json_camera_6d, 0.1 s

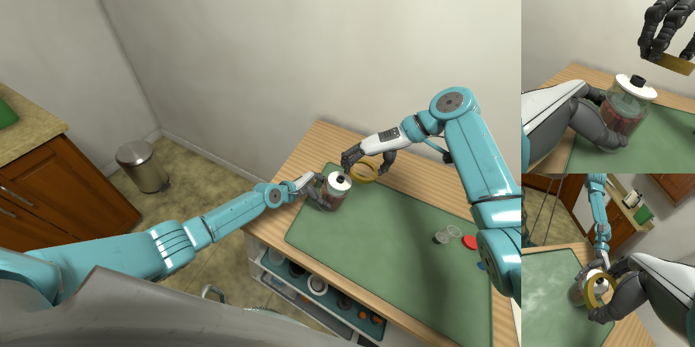R 277 -10 578, 0 61 79, -99 -13 10, 70, tips 15 4 124, 24 89 125, 6 89 125. L 214 64 683, 84 47 27, -24 77 -60, 72, tips 15 -5 125, 21 -94 128, 4 -90 126. Base. Camera 641, 0 -61 -79
{"right": {"position": [0.277, -0.010, 0.578], "rotation": [-0.164, 0.780, -0.604, -0.986, -0.131, 0.099], "gripper": 0.070, "thumb": [0.015, 0.004, 0.124], "index": [0.024, 0.089, 0.125], "middle": [0.006, 0.089, 0.125]}, "left": {"position": [0.214, 0.064, 0.683], "rotation": [0.488, -0.435, -0.757, -0.241, 0.766, -0.596], "gripper": 0.072, "thumb": [0.015, -0.005, 0.125], "index": [0.021, -0.094, 0.128], "middle": [0.004, -0.090, 0.126]}, "base": [0.000, 0.000, 0.000]}

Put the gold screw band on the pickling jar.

{"right": {"position": [0.248, -0.012, 0.578], "rotation": [-0.022, 0.792, -0.611, -1.000, -0.021, 0.009], "gripper": 0.055, "thumb": [0.016, 0.023, 0.124], "index": [0.023, 0.079, 0.125], "middle": [0.006, 0.078, 0.124]}, "left": {"position": [0.214, 0.064, 0.683], "rotation": [0.488, -0.434, -0.757, -0.241, 0.767, -0.595], "gripper": 0.057, "thumb": [0.017, -0.035, 0.122], "index": [0.022, -0.086, 0.129], "middle": [0.003, -0.082, 0.125]}, "base": [0.000, 0.000, 0.000]}
